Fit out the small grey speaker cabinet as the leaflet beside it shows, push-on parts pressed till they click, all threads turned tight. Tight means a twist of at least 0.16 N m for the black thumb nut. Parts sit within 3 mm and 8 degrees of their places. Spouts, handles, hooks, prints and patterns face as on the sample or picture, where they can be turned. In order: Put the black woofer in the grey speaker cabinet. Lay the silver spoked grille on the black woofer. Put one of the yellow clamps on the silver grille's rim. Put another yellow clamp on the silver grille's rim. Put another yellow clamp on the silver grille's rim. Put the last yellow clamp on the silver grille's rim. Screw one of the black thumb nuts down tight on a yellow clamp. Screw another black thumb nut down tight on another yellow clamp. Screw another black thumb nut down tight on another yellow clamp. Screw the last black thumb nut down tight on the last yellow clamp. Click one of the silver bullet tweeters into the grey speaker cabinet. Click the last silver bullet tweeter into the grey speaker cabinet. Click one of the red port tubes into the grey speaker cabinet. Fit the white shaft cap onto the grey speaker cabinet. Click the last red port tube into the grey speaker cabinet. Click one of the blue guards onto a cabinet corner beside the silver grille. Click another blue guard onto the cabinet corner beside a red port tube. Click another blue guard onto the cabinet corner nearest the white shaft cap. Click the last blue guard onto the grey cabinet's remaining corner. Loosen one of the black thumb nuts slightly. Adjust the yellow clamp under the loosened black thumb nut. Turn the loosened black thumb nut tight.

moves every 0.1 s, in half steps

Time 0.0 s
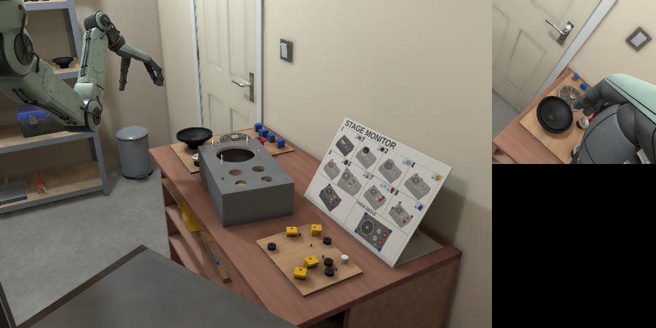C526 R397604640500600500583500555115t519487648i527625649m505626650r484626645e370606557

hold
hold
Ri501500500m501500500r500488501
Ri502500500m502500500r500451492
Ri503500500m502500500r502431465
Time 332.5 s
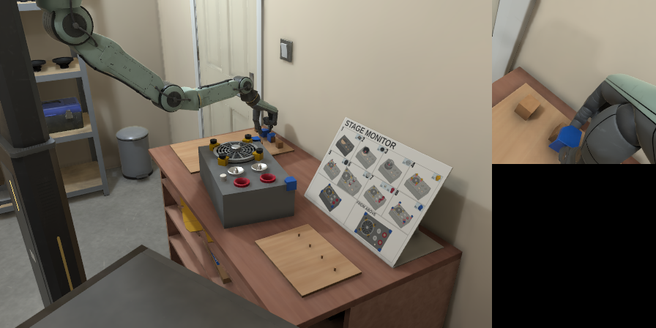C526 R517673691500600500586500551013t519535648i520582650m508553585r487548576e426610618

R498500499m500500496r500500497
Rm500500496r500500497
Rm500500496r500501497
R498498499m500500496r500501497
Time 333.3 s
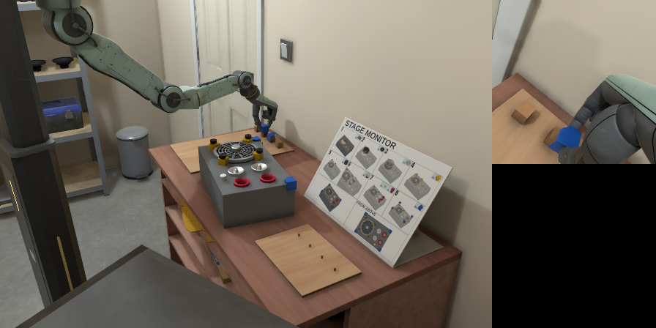C526 R517665690501600500586500551014t519534649i521581650m508554576r487550568e425611618

R492418460500502500500t502515496i502484496r500502499
R485428439502504501500
R484438422500504503500
R482446408499504502500
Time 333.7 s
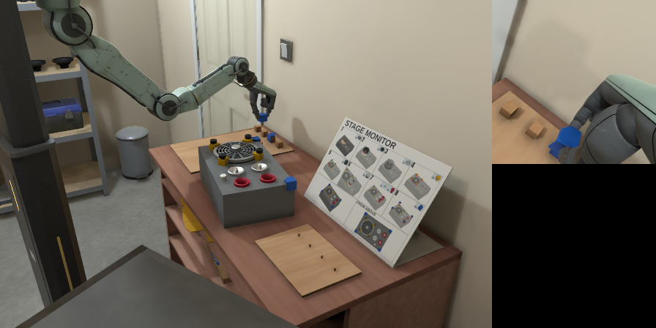C526 R514649678501600501587499549014t520534649i520581650m508554575r487552567e422617611

R479456403
R479464400499504502500
R480470398
R478474397497504503500
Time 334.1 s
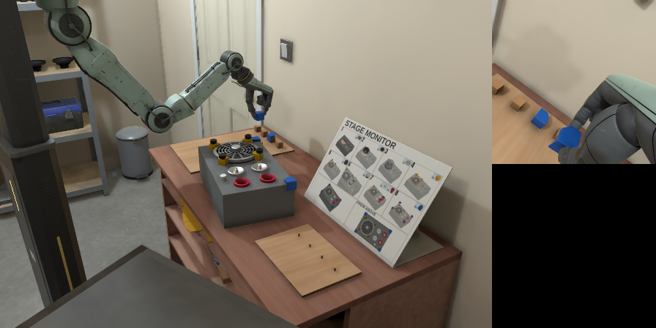C526 R509640656501600501588498547014t520534649i520581650m508554575r487552567e418624600

R478476394497506503500
R479480393
R479484393499504502500
R478484394499504502500
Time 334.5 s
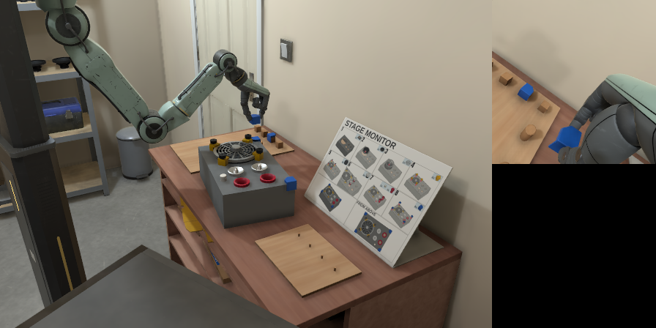C526 R505636633501600501590499544014t520534649i520581650m508554575r487552567e414629590

R478486391499504502500
R478490391499506502500
R479492393499506502500
R479492393499504502500
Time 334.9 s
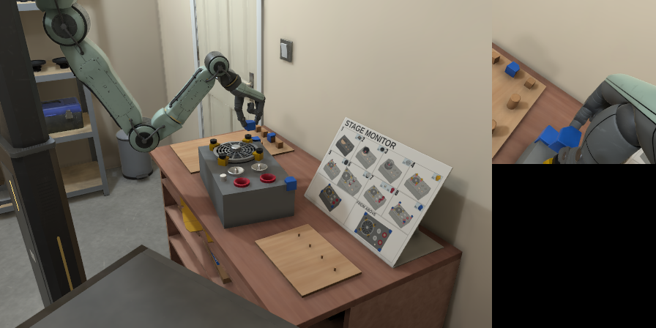C526 R500633610501600501592499540014t520534649i520581650m508554575r487552567e410633580

R476494393499504502500
R478494391499506502500
R478498391
R478500391499504502500
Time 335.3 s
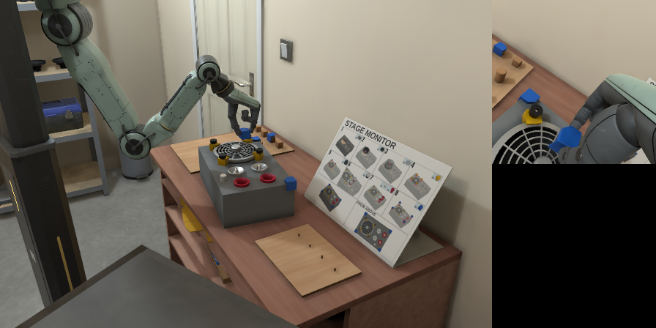C526 R495632586501600501593499537014t520534649i520581650m508554575r487552567e406634571

R479500393499506502500
R478502394
R478504394499504502500
R478506394499504502500
